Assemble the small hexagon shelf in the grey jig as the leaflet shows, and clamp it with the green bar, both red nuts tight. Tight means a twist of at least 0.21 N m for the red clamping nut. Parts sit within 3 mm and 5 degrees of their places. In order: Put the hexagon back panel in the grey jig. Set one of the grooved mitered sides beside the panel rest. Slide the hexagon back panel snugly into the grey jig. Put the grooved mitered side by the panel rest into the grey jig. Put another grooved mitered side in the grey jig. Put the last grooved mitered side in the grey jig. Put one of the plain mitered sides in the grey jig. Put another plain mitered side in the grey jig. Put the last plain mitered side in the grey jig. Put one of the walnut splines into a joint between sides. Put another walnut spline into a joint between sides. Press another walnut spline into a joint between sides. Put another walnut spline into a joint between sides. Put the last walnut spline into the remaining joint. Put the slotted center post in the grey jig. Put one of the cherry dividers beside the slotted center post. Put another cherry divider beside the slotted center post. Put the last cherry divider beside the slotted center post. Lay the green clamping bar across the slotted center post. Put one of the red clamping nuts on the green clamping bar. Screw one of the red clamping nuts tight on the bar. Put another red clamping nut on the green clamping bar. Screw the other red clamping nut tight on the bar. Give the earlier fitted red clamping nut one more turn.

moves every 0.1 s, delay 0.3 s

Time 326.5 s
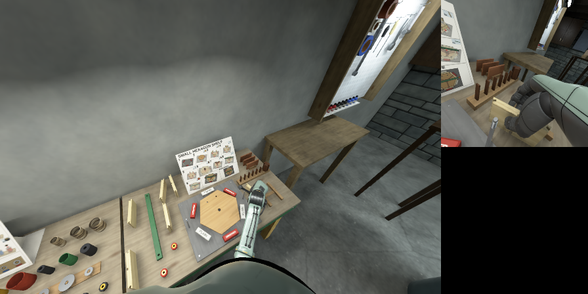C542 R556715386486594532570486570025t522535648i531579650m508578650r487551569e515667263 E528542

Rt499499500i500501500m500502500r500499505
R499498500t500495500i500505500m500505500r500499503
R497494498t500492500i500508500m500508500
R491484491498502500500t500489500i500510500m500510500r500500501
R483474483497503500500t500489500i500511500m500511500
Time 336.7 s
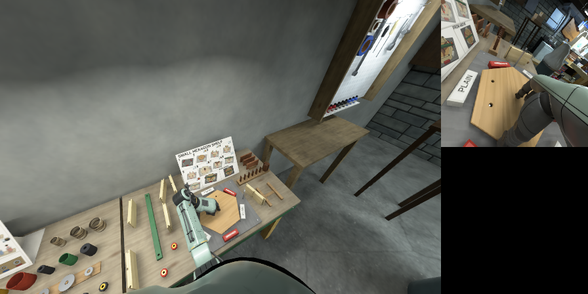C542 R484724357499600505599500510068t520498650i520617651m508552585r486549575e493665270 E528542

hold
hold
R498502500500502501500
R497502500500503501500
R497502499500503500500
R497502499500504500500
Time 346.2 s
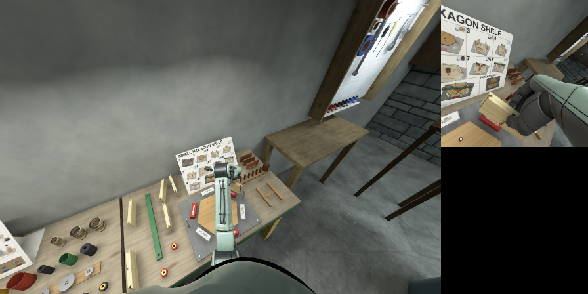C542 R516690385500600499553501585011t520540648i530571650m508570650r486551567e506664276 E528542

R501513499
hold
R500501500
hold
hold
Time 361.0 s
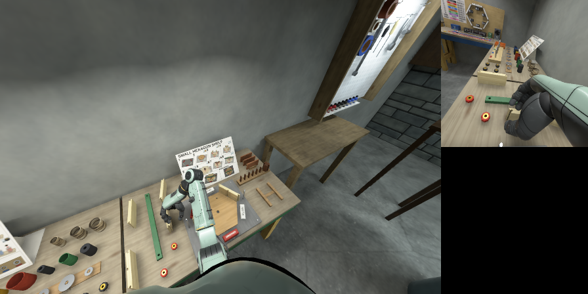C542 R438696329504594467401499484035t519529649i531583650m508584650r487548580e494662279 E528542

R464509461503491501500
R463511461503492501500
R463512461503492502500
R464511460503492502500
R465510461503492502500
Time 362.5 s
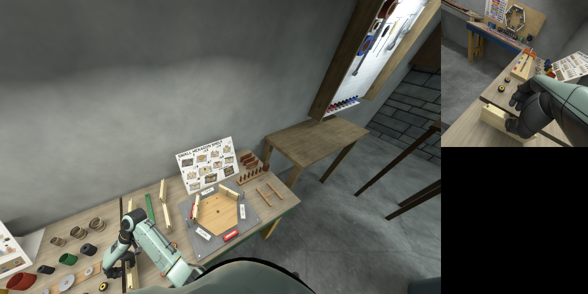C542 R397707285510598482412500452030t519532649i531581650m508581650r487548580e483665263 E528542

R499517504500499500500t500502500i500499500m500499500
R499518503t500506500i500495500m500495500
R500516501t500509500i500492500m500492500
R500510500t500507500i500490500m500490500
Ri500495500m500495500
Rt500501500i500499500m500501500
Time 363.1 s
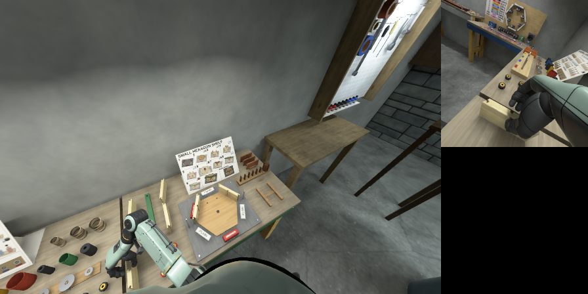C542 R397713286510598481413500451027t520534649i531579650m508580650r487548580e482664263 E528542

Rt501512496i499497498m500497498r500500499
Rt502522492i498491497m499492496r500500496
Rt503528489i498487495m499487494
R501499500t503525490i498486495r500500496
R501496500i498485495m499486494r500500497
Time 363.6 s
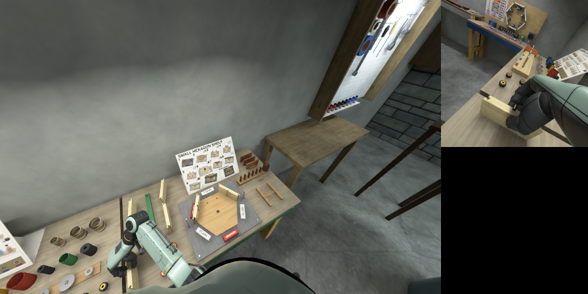C542 R397715286510598482413500451015t520539649i531573650m508574650r487548579e482665263 E528542

R502492500500501500500r500500497
R508483503500504500500r500501497
R517475507500507500500r500501497
R531474511500511500500
R543478515500516500500r500501497
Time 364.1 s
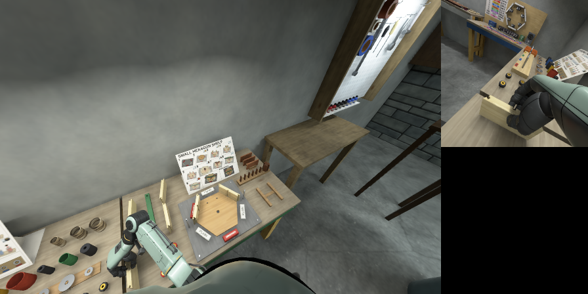C542 R398713286510598482412500453012t520542648i531573650m508573649r487548573e484665262 E528542

R549487517500519500500
R551495518500519499500
R552500519499519499500m500488495r500501498
R552501519499520499500
R552502519500520499500
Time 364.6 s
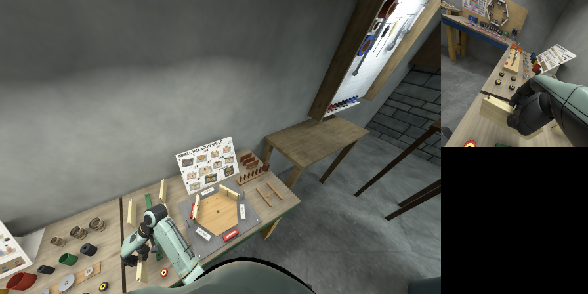C542 R415702293504598480403499475012t520541648i531572650m508573649r487550569e497668255 E528542

R552502518500520498500
R552502518500520498500
R552502519501519498500
R552502519501519498500
R551502519500520499500
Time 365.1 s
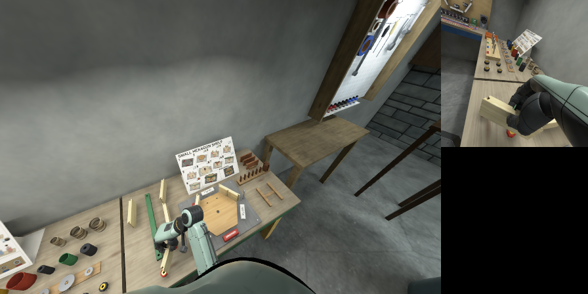C542 R444702303496598479401499513012t520542648i531572650m509573649r486551567e509669240 E528542

R552502519500520499500
R552502519500520498500
R552502518500520498500
R552502519500520498500
R552502519500520498500
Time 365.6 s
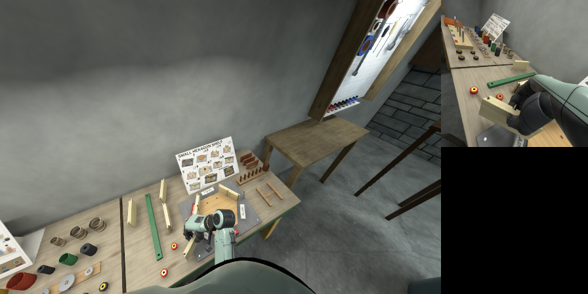C542 R475703315487598482415498553012t520542648i531572650m509573649r486551567e506669229 E528542

R551501519500519498500
R547501517500518498500
R541501515500516498500
R528501510500511499500
R515500505500505499500
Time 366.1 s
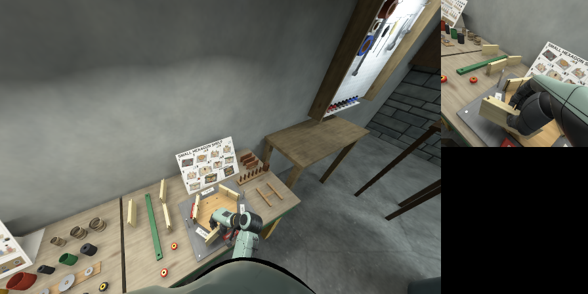C542 R503703325482598488441499580012t520542648i531572650m509573649r486551567e503669234 E528542

R506500503500502499500
hold
hold
R500500500500500499500
hold
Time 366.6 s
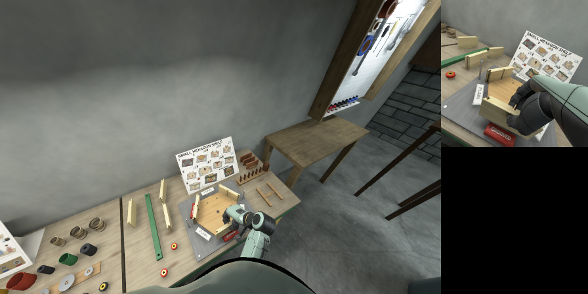C542 R513703328481598490453499588012t520542648i531572650m509573649r486551567e503669236 E528542

hold
R502503500502501501500
R503506500503502502500
R502508500502502501500
R501509500
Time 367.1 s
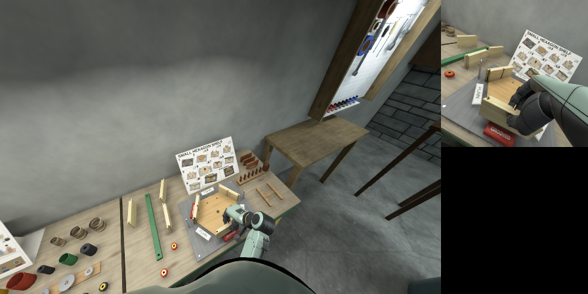C542 R514704329482598491453499588012t520542648i531572650m509573649r486551567e503669236 E528542

R500511500
R500512500
R500512499
R500510500
R500506500
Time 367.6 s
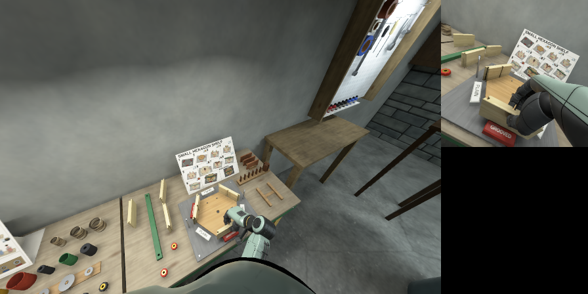C542 R514708329480598494455497589012t520542648i531572650m509573649r486551567e502669234 E528542

hold
hold
R500500500
R499500500
hold
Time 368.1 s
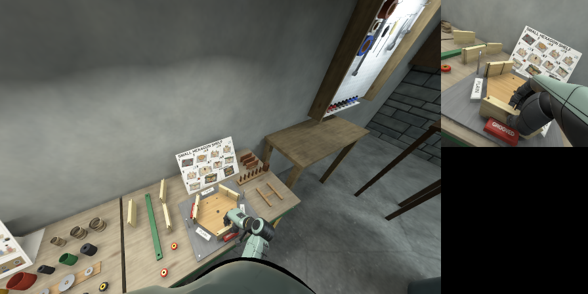C542 R514713329480598494455497589012t520542648i531572650m509573649r486551567e502669233 E528542

Rt503519494i498489496m499490496
Rt501506498i499496499m500497499
Rt500499500i500501500m500501500
hold
Ri500501500m500501500
R500500499t500500499i500501500m500501500
Rt500498500i500503500m500503500
R500500500t500493500i500507500m500507500r500499504
Rt500492501r500498507
Rt500494501i500504500m499503500r500498509
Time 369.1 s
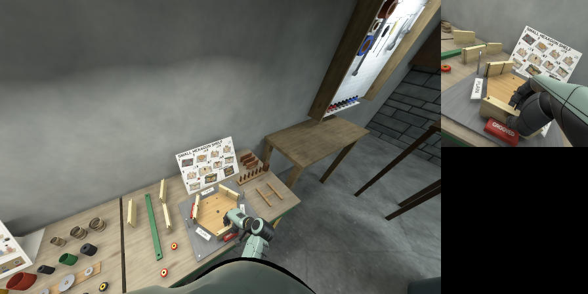C542 R514713329480598494455497589016t519539648i531574650m509575650r486551567e501669233 E528542

Rr500499507
Rr500499505
Rt500499500m500501500r500500503
R500497500t500498500i500502500m500502500r500500502
R500493500
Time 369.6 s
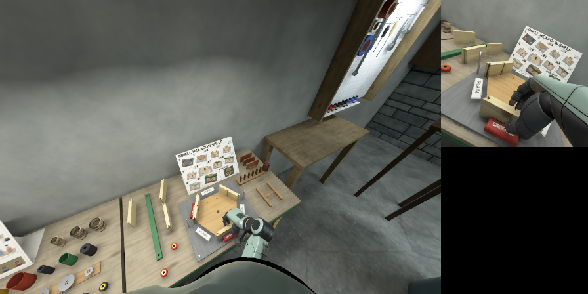C542 R514713329480598494455497589031t519531649i531581650m508581650r487549576e501669233 E528542

R500485500
R498476500500499501500
R492471502500496500500
R484471504500492499500
R471479506501486499500
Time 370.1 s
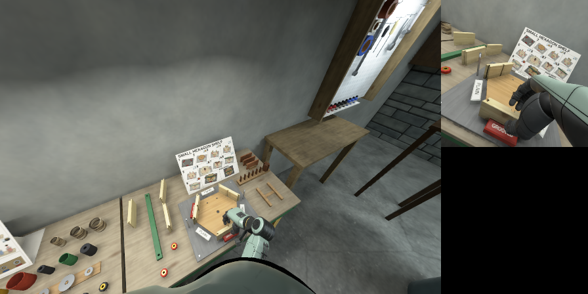C542 R514707329480598494455496589034t519529649i531583650m508583650r487549580e502669234 E528542

R459488508501481498500
R452495510501478498500
R450498510502476498500
R449500510502475499500
R448500510502475499500
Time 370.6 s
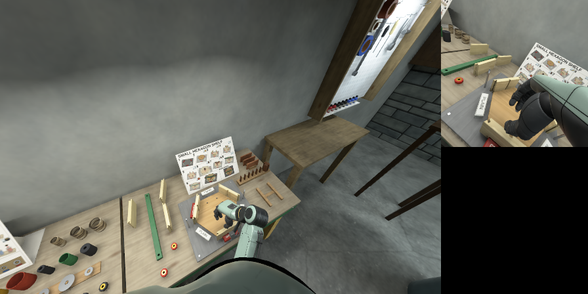C542 R502696331485598491437497578035t519529649i531583650m508583650r487549580e506669239 E528542

R448500510503475499500
R449500510503476500500
R449500510503476500500
R449500510503475500500
R449501509503475500500
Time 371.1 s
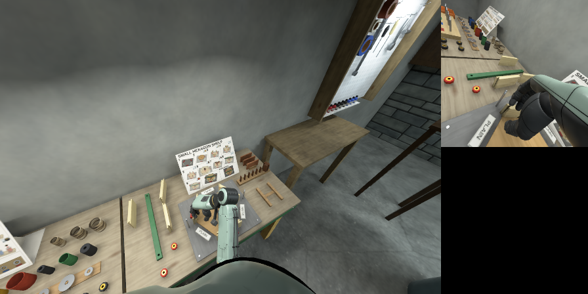C542 R471696337495599490407499536035t519529649i531583650m508583650r487549580e506669257 E528542

R449502509504476501500
R449505510504476501500
R450509510503476501500
R456515508503478502500
R463519507503482502500t500502500i500498500m500498500
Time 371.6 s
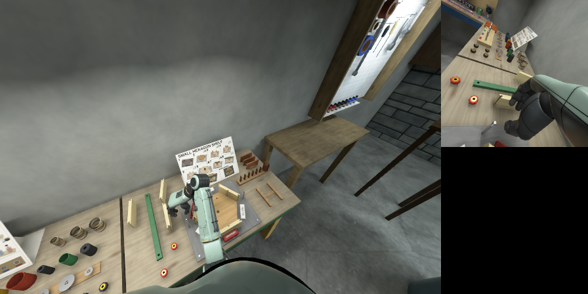C542 R443697342501600495401500489035t519529649i531583650m508583650r487549580e496663277 E528542

R476519505502489502500t501505499i499498500m500499500
R488515502501494501500t501509498i499496499m500497499r500500498
R496510501t500502500i500499500m500499500r500500501
R500505500t500498500r500500501
Rr500500501
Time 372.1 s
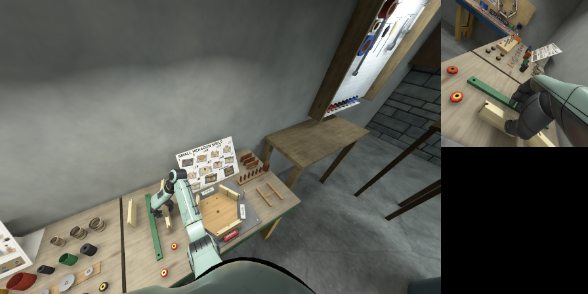C542 R424704346501600499409500459032t519531649i531582650m508582650r487549580e487657287 E528542

hold
hold
R500509501
R501517501501500501500i500498500m500498500
R501518501t500504501i500495500m500495500
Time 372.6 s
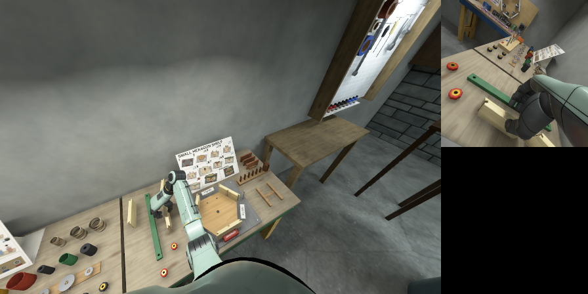C542 R423707346500600500410500457030t520532648i531581650m508581650r487549580e486657288 E528542

R501515500t500507501i500491500m500492500
R500509500500500500500t500510500i500495500m500490500
Rt500505500i500494500m500495500
Rt500501500i500497500m500499500
Rt501510497i499494498m500496497r500500498
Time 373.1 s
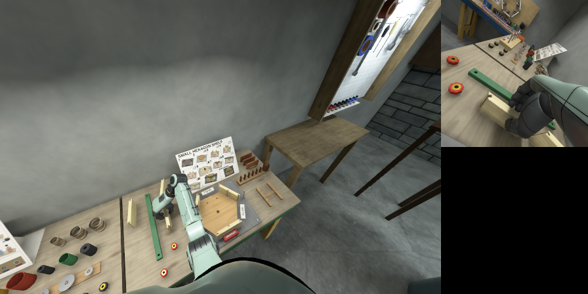C542 R423715347499600500410500457019t520536649i531574650m508575650r487549580e486657287 E528542

Rt502521492i498491496m499491495r500500496
Rt503529489i497488495m499487494
R500499500t503527490r500500496
R501497500i498486495r500500497
R502492501500501500500r500500497
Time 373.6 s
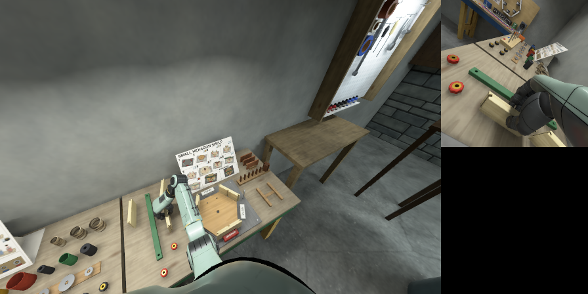C542 R423715347499600500410500457013t520540648i531572650m508572649r487549577e486657287 E528542

R506482504500504500500r500501497
R511472508500508500500
R520463514500515500500t502526490r500501497
R529459520500522500500
R534459523499525500500r500501497
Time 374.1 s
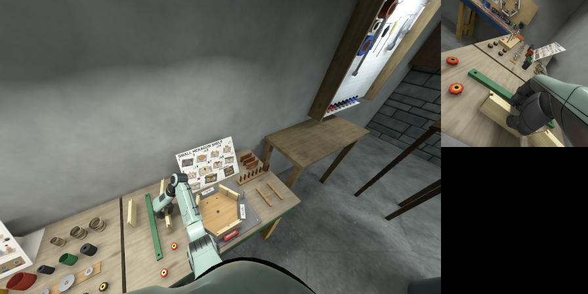C542 R425710348499600501408500461012t520541648i531572650m508572649r487549572e488658287 E528542

R536462525499526500500
R536470526500527499500
R535480525500527499500r500501499
R535490525500527499500
R536497525500527499500
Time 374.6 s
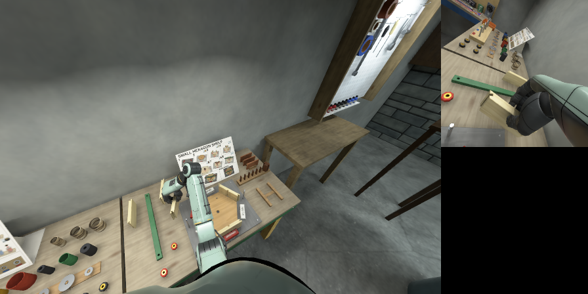C542 R442688360499600501400499504012t520541648i531572650m508572649r487551568e496660286 E528542

R536500525500526500500
R535500525500526500500
R535500525500527499500
R535500525500527499500
R533501523501525499500
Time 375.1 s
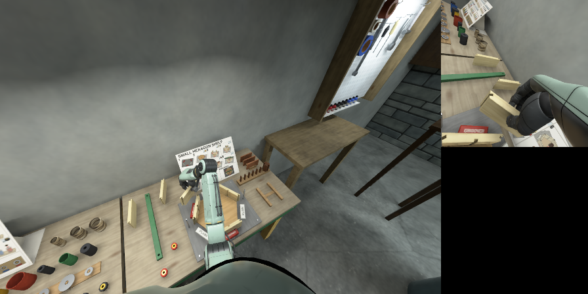C542 R460684373499600500413499549012t520541648i531572650m508572649r486552568e501661284 E528542

R529502521501522499500
R520506515501515499500
R512511509501509499500
R505523503
R501532500
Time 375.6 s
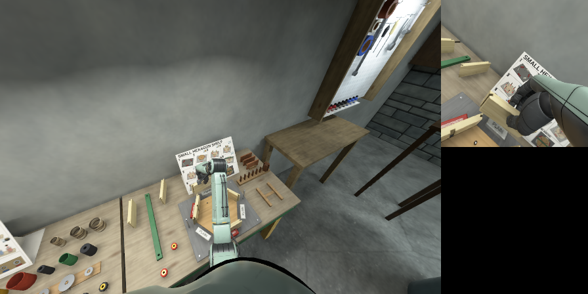C542 R478684386499600500445500584012t520541648i531572650m508572649r486552568e505661284 E528542

R500534500
R500530500
R500521499500501500500
R500511499
R500504500
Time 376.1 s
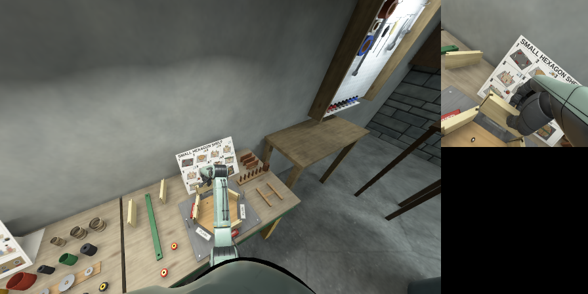C542 R481697388500600500452500588012t520541648i531572650m508572649r486552568e505662281 E528542

hold
R500499500
hold
hold
R502500496501499500500
R504502493502499500500
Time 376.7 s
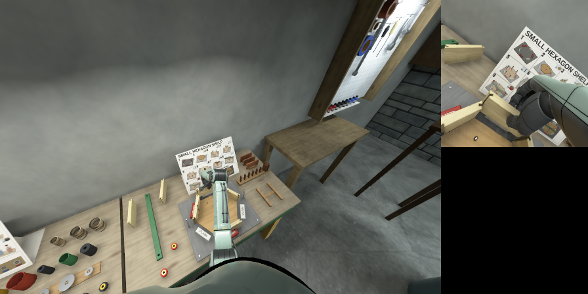C542 R481704388500600500453500588012t520541648i531572650m508572649r486552568e505663279 E528542

R504505494502499500500
R503508496
R501511498
R500513500
R500514500
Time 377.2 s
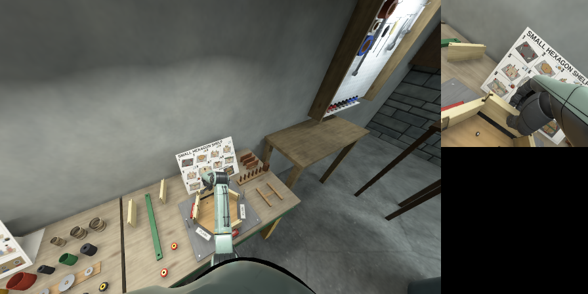C542 R483706386500600502452498588012t520541648i531572650m508572649r486552568e506664276 E528542

R500513500
R500507499
R500502499501500500500
hold
R500499500
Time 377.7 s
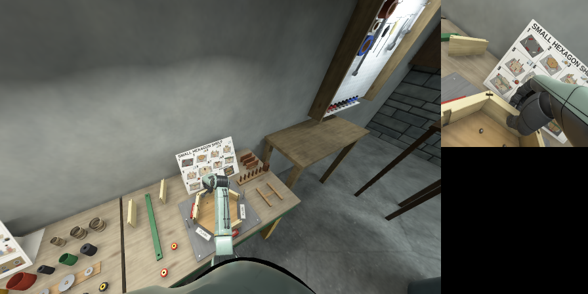C542 R483712386500600502452498588012t520541648i531572650m508572649r486552568e506665275 E528542

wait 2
R500500500t501513496i499493498m500493497
Rt501500500i500499500m500499500
Rt500499500i500501500m500501500
hold
Rt500500499i500501500m500501500
Ri500501500m500501500
Rt500496500i500505500m500505500r500500501
Rt500492500i500508499m500508499r500498505
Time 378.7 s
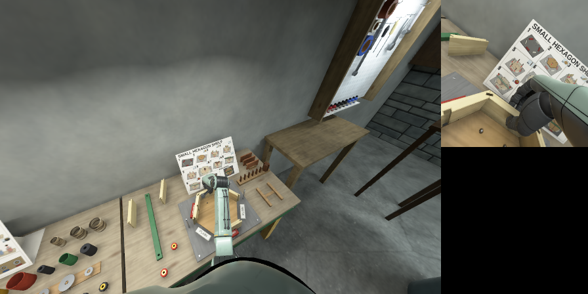C542 R483712386500600503452497588017t520538648i531574650m508574650r486552568e506665274 E528542

Rt500493501i500506500m500506500r500499506
Rt500497500r500499506
Rr500499506
Rr500499505
R500498500t500498500i500502500m500502500r500499504
R500495500
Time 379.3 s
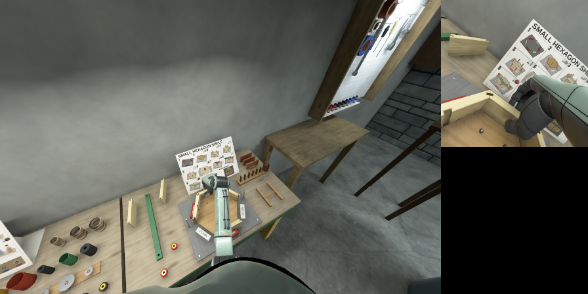C542 R483712386500600503452497588030t520532648i531581650m508581650r487550575e506665274 E528542

R500489500
R499481500r500500501
R493478500500497499500
R483483500501492498500
R470491501502487497500
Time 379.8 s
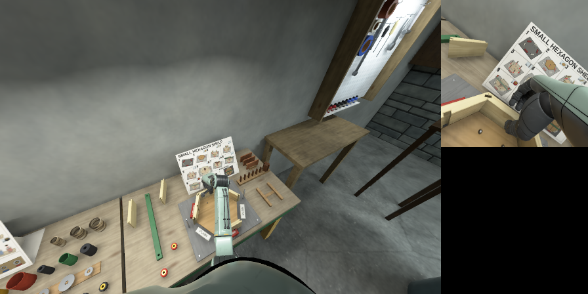C542 R483709386500600503452497588034t520530648i531583650m508583650r487549579e506665275 E528542

R457497502503481495500
R449499501504477494500
R446500501505475494500
R445500500507474495500
R445500500507474496500
